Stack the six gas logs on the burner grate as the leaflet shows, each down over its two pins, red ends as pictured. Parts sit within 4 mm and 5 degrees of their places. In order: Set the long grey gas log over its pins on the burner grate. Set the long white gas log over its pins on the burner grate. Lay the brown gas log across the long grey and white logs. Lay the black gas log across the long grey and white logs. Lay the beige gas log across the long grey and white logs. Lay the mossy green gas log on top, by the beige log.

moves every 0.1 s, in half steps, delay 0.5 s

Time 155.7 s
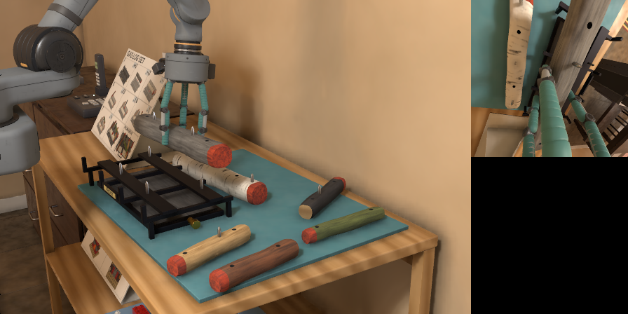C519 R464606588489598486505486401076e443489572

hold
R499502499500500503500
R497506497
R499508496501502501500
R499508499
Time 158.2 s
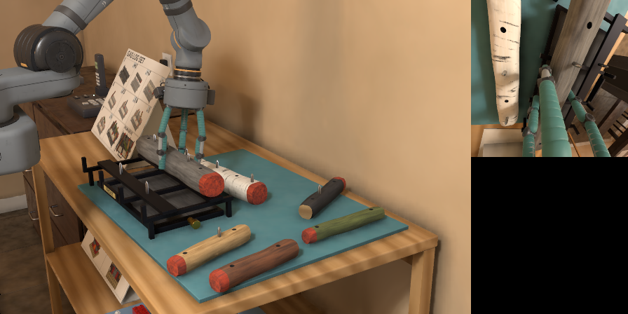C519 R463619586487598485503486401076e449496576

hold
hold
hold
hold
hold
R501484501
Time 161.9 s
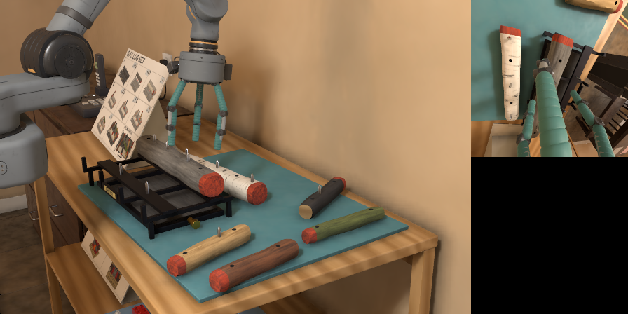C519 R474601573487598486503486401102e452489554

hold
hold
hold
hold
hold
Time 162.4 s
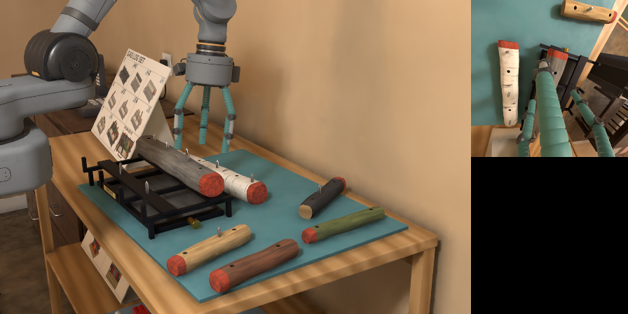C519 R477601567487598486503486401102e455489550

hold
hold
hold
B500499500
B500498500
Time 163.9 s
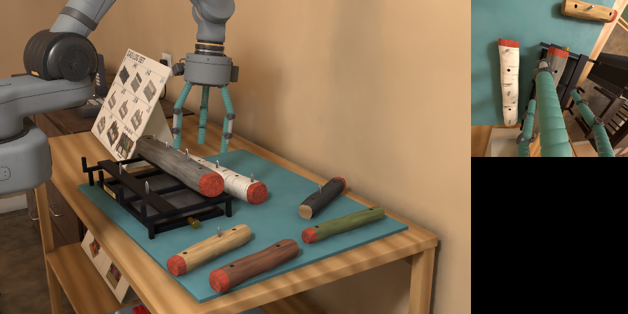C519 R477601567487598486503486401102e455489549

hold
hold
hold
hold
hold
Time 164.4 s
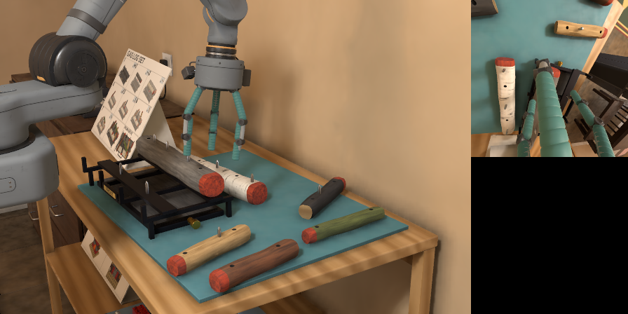C519 R485601553487598486503487401102e462489536

hold
hold
hold
hold
hold
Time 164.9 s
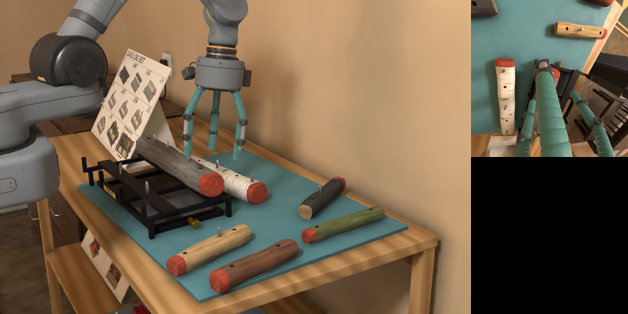C519 R484601554487598486503486401102e462489537

B500498500
hold
hold
hold
hold
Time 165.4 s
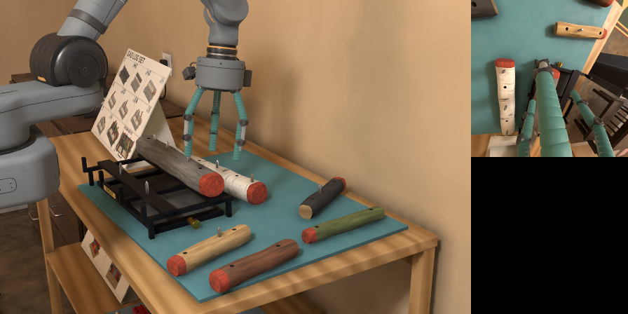C519 R484601554487598486503486401102e462489537

hold
hold
hold
B500492500
B500478500
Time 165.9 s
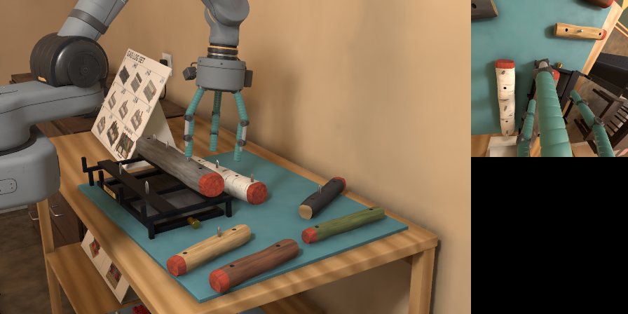C519 R484601554487598486503486401102e462489536

B500465500
B500463500
B500473500
hold
hold
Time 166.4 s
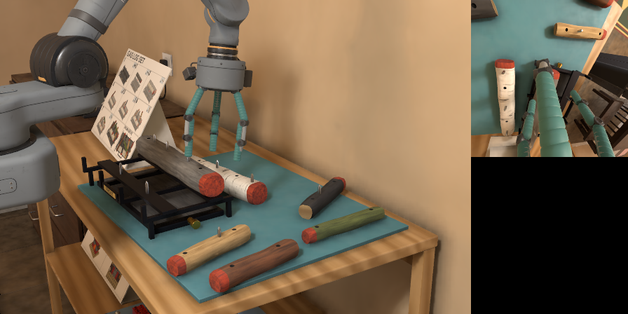C519 R485601553487598485503486401102e464489533

hold
hold
hold
hold
hold
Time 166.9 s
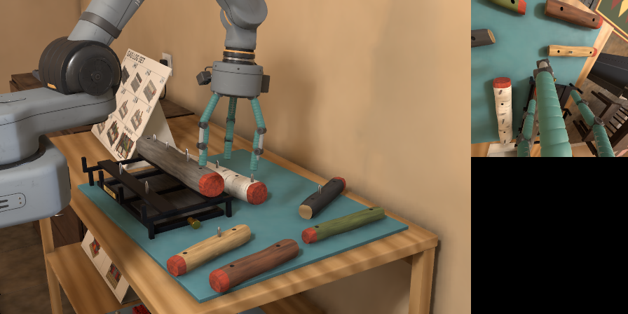C519 R492601539486598487503487401102e470489522

hold
hold
hold
hold
B500499500
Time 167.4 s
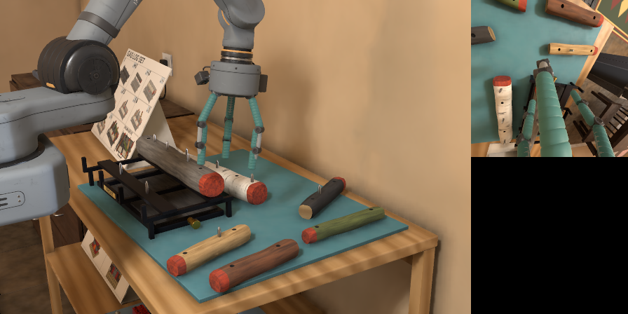C519 R492601541487598486503486401102e469489523

hold
hold
hold
hold
R498500513500500500497
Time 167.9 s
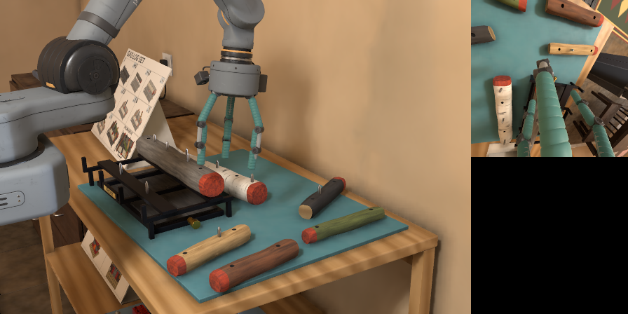C519 R491601541487598486503486401102e469489523

R497500530
R496500558501498499500
R494500582503496497500
R491502600506494495500
R491504611509492492500
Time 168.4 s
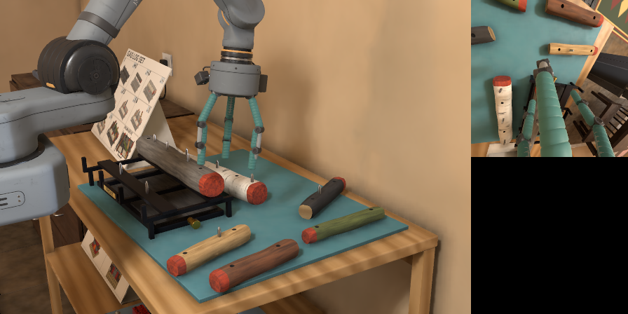C519 R492601541487598486503486401102e469489523

R491508617513492491500
R491514617513492491500
R492522616513490491500
R492530613512490492500
R494542595510494493500
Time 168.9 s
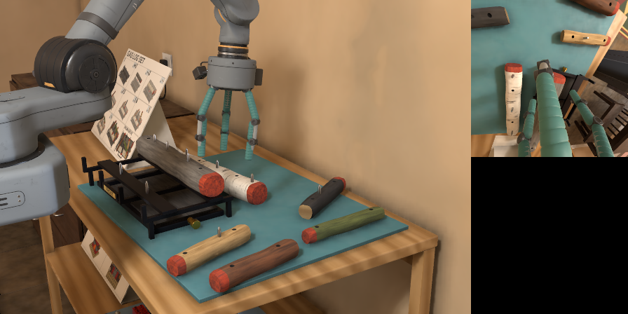C519 R490601561490599488506489401099e466495536

R495550572509496495500
R498544542
R501532518
R503518506
hold
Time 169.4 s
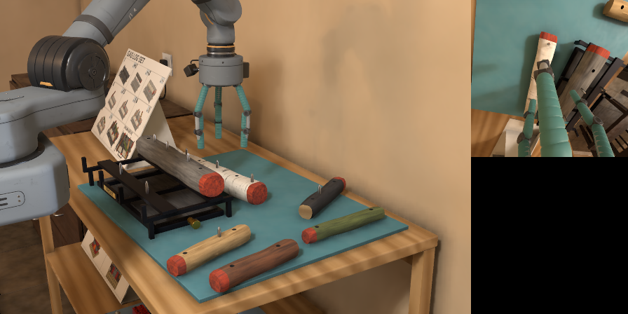C519 R487607591497600497514497401099e462507551

hold
hold
R501508499
R501520499
R500538497501498499500
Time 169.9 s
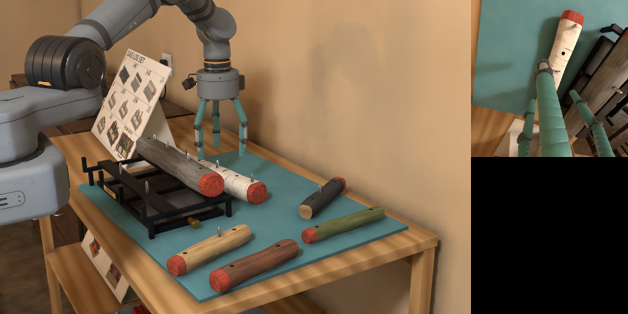C519 R487616599499600499515500401099e462513555

R500552500
R499560499
R500558500501500501460
R500542500501500501460
R503524500501500499460
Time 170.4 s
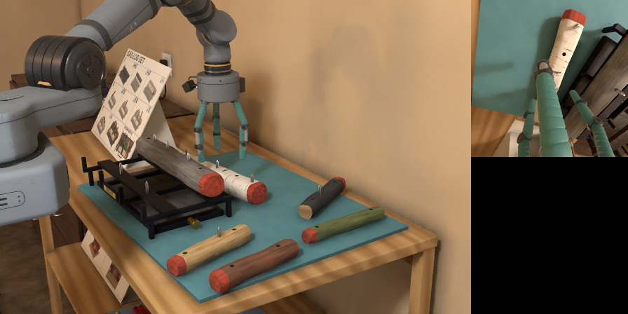C519 R487619599499600500515500401099e462515556

R500512500501500499460
R499504499500500500460
R500500500500500500460
R500500500500500500460
R500500500500498500490
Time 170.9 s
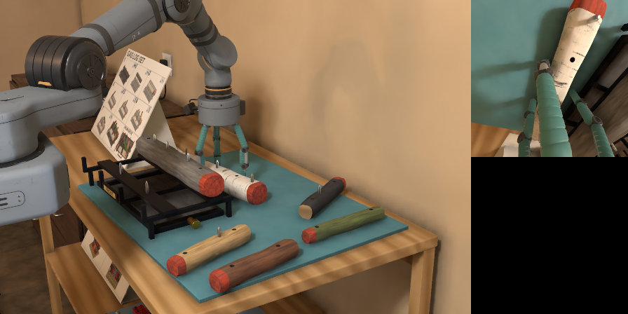C519 R487632599499600500516501401092e464523558

R500500500500498500490
R500500500500500500490
hold
hold
R500488500
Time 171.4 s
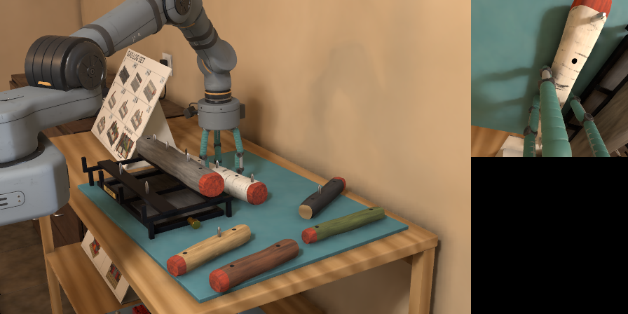C519 R487633599500600501516501401072e464523558

R500472500
R497442497
R492416494500502500500
R482398489500504500500
R471392483499504501500
R454396474499506501500
R439408466499506501500
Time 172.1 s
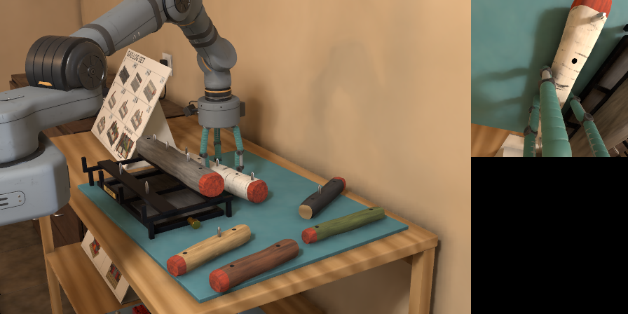C519 R487630599500600501516501401071e463518557

R424426456499506501500
R413444450499508501500
R405468443499508501500
R401492442499506501500
R402516443499506501500
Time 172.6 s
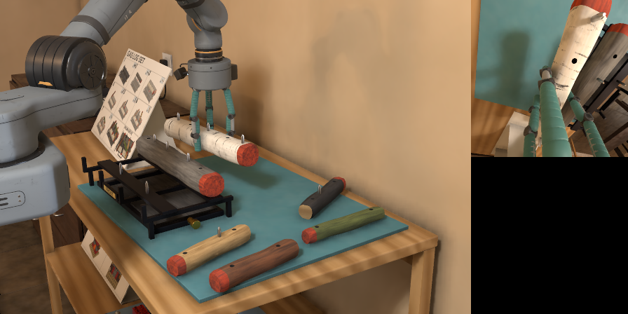C519 R481606595500600501513501401071e457502550

R407534446
R427548456497504503500
R446556468
R468548480
R488532492
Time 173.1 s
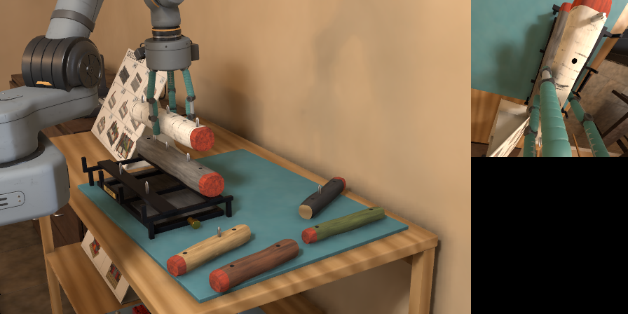C519 R456595580500600502506502400071e438482536

R496512498
R499502499
hold
hold
hold
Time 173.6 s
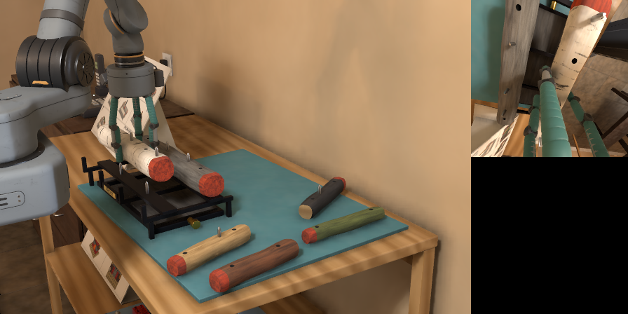C519 R441607571500600501503501400071e433483540

R500502497
R500506494
R502508496499502499500
R501508499
R500508500
R499508499
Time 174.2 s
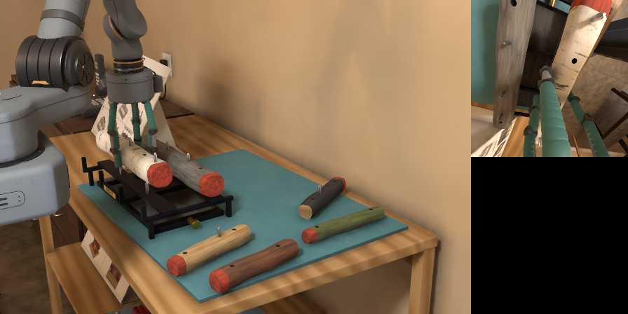C519 R440609571500600501503501400071e433485541

R500508500
R500508500
R500508500
R500508500
R499508499
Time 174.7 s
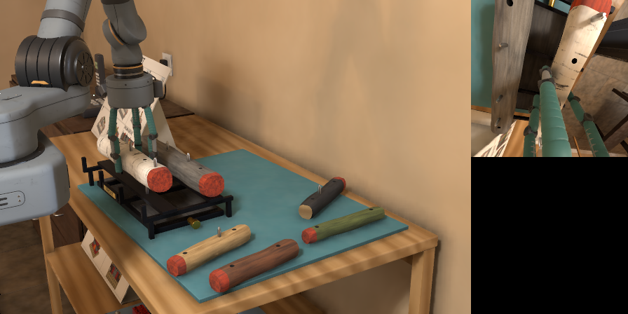C519 R441612570500600500502500400071e433486543

R499508499
R500508500
R500508500
R500508500
R500508500
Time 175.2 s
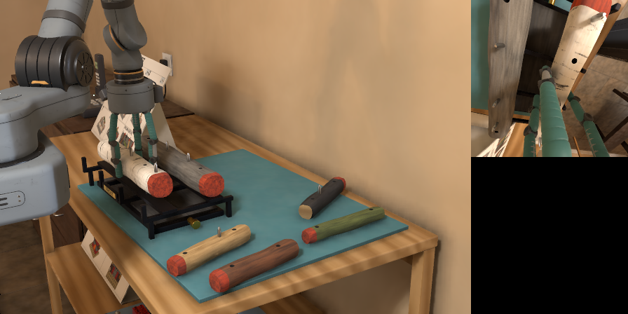C519 R441615570500600500502500400071e434488546

R499508499
R500506500
R500504500
hold
hold
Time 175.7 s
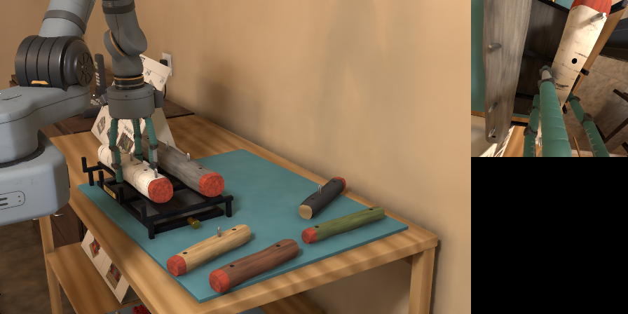C519 R441618570500600500502500400071e435490548

R500502500500500500524
hold
hold
hold
hold
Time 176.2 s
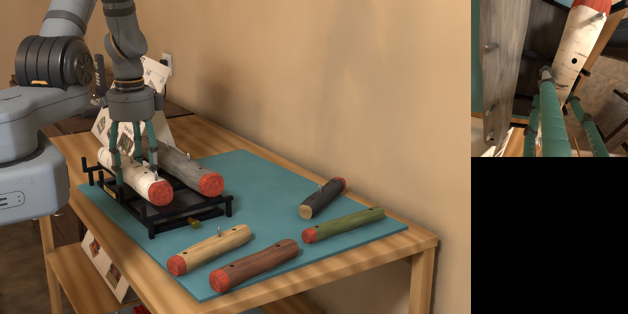C519 R441619570500600500502500400071e435491549

hold
hold
hold
R500484500
R501466499
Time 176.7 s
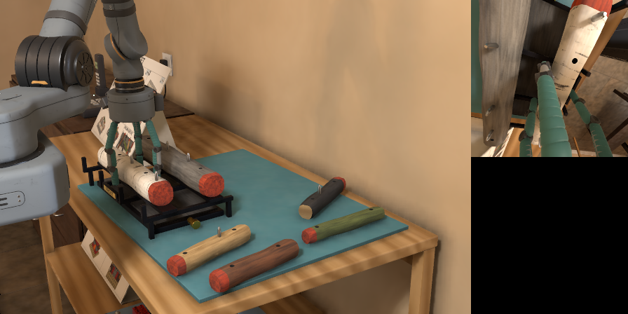C519 R441619570500600500502500400095e435491549

R509444489500502500500
R518430475500506500500
R540430449500516500500
R560444423499528501484
R573462408499538501500
R579478403499546501500
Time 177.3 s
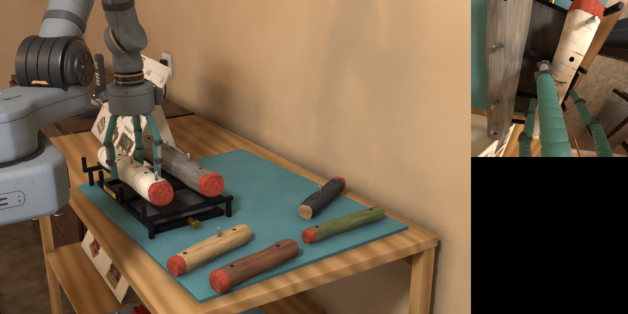C519 R441615570500600501502501400095e435488546

R579490400497552500500
R579496400497554500500
R579502400497556500500
R579508400499560499500
R579514400499560499500
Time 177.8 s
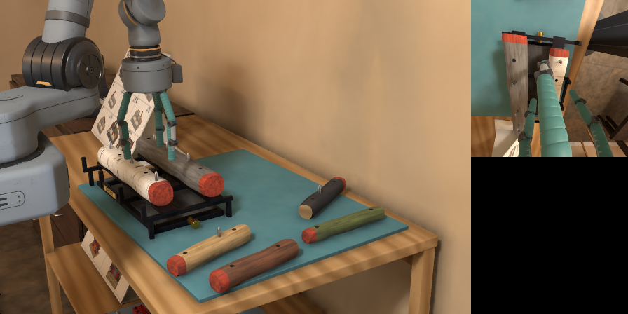C519 R455600553500600501479501402095e438478525

R579518400499560499500
R578522401497558500500
R576526403497554500500
R576532406499548499500
R575540407499544499500
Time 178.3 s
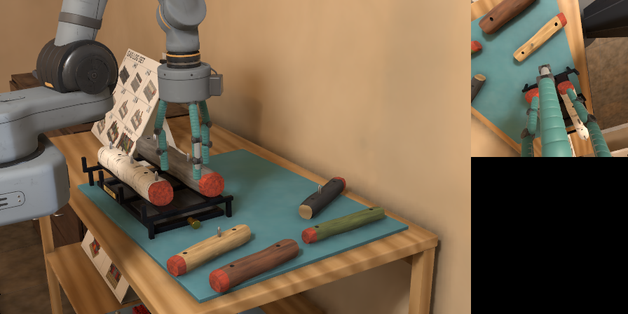C519 R478600524500600501429501430079e454476505

R567548417499534499500
R555554430499526499500
R536548456499514499500
R516536479499506499500
R506518495
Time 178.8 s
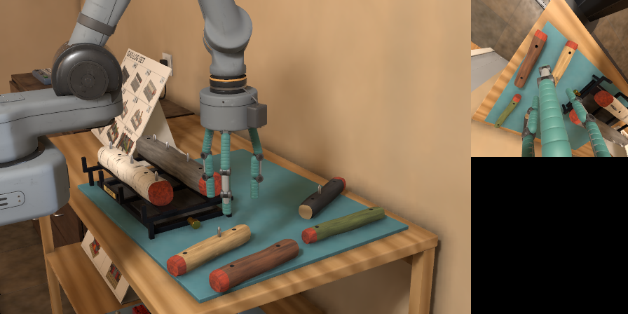C519 R498608499499600501404499470079e474481492

hold
hold
hold
R499508501
R498518504
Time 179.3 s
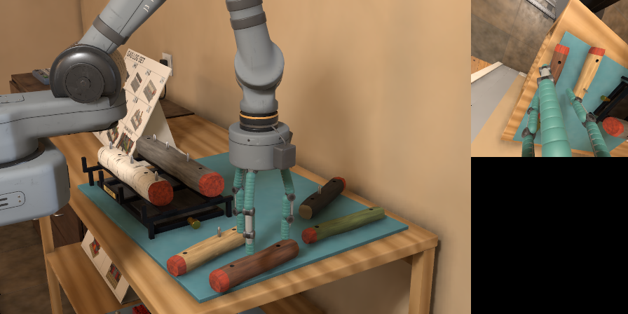C519 R506618488499600501401499483079e487489486

R498532504500500497500
R498544504
R498552504
R501550501500500500460
R503536500500500500460
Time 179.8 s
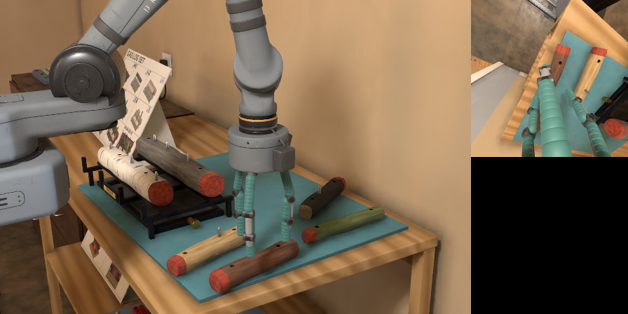C519 R506620488499600500401499483079e489491486

R500522500500500500460
R499510499500500497460
R497502500500500500460
R500500500500500500460
R501500501500500500490
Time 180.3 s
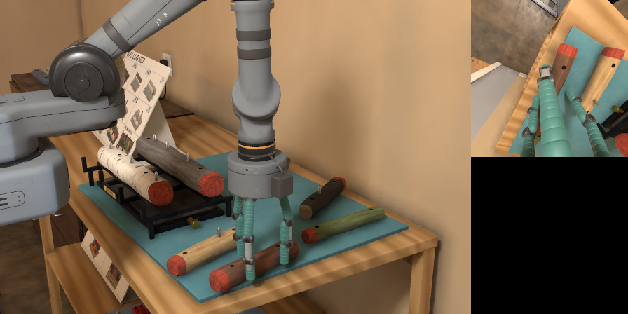C519 R506632489500600500401500483075e496499488

R500496500500500500490
R500484503500498500490
R497468506500496500500
R486442518500488500500
R477420534500476500500
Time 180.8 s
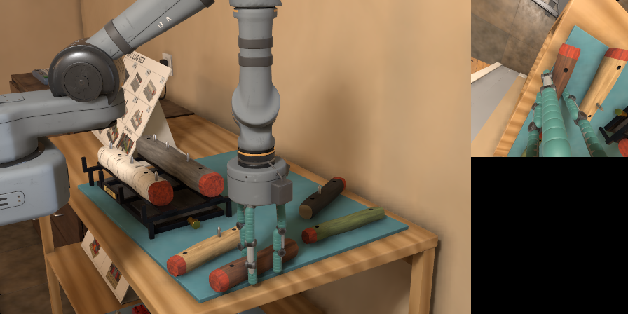C519 R506634489500600500401500483052e498502488

R465414557500460500500
R453422576499450501500
R445434588499440501500
R441446595500432503500
R439456596500428503500
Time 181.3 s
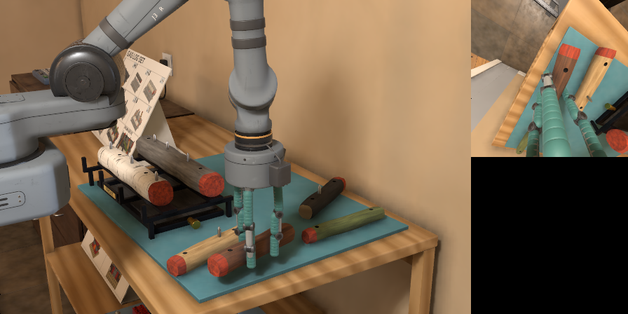C519 R505624492501600500403501477051e493495489

R441464595501426501500
R441470592501424501500
R442474591501424501500
R444478590501424501500
R445482591501424501500
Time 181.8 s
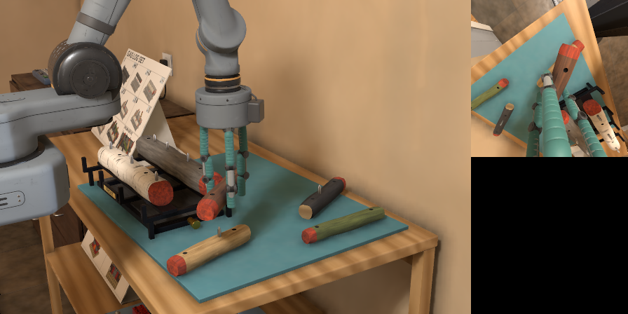C519 R491606513501600500428500431051e468480501

R445486588500424503500
R445486588500424503500
R445488588501426501500
R442490591501426501500
R441492592500424500500
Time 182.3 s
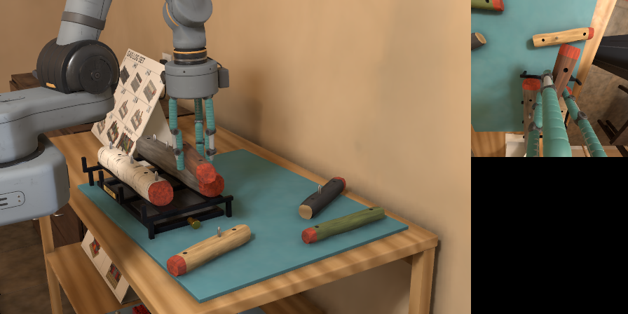C519 R474598539501600500497500400051e451477513

R441494595501426499500
R438496601503428500500
R435498603501430501500
R435502606501434501500
R436508605501442501500
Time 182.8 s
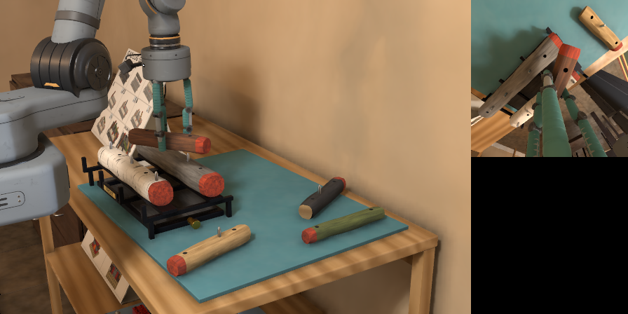C519 R459595563500600499563500422051e443479526

R439512596503454500500
R447516584503466500500
R465518559503480500500
R482518533503492500500
R495512513
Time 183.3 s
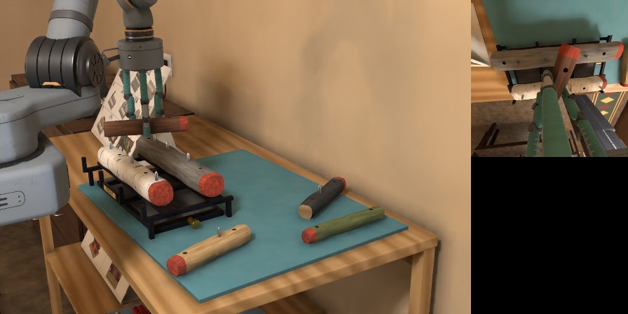C519 R443595588499600499595500470051e436485540

hold
hold
R500498500
R500500500
R499504499
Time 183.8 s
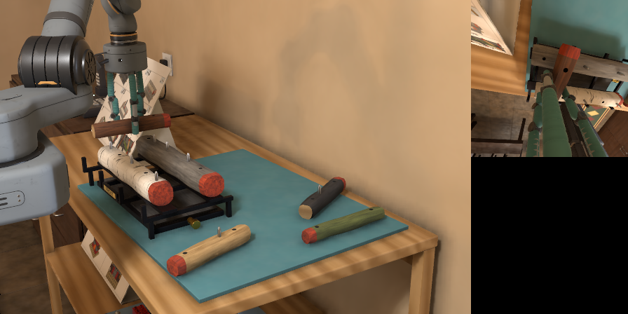C519 R433600605499600500600501492051e429495555

R500508497
R500510497499500501500
R499510499
R500510500
R500510500
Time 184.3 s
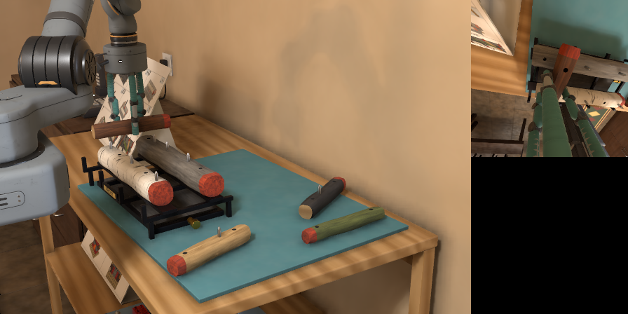C519 R433600605499600500600501491051e429495555

R500510500
R500510500
R499510499
R499510499
R500508500
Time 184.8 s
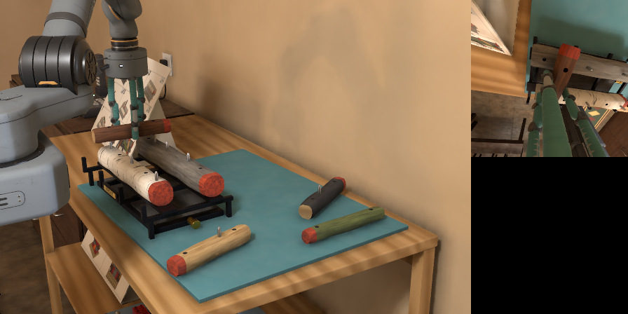C519 R433603604499600499600501491051e429497556

R500510500
R500510500
R500508500
R500504500
R500502500
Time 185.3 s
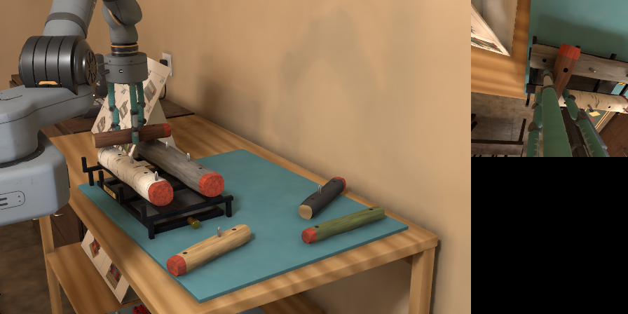C519 R432606604499600500600501491051e429498557

hold
hold
R500500500500500500524
hold
hold
hold
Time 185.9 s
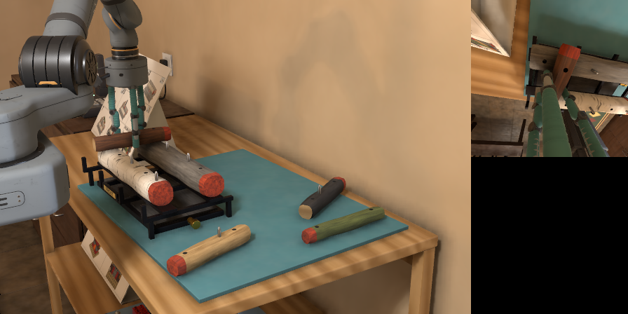C519 R432608604499600500600501491051e429499558

hold
hold
hold
hold
R500486500
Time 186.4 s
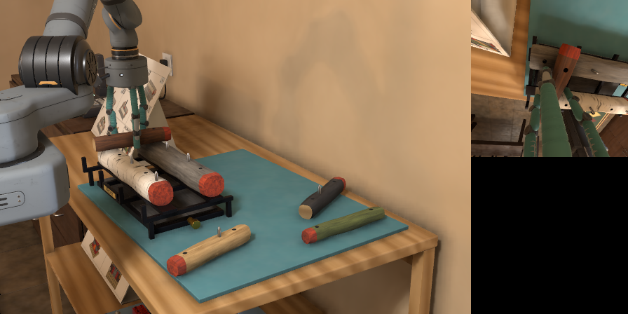C519 R432608604499600500600501491075e429499558

R503468500
R513446496500498500500
R529434490499494499500
R562438479500492497500
R593454466500490497504
R614472458499488499500
R617488456499484499500
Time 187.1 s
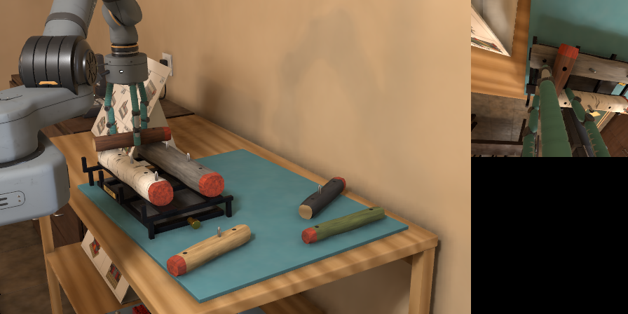C519 R433603604499600500600501492075e430496555

R616500458500482497500
R615506457500482497500
R616510458499482496500
R616516458499480496500
R615520460502480496500
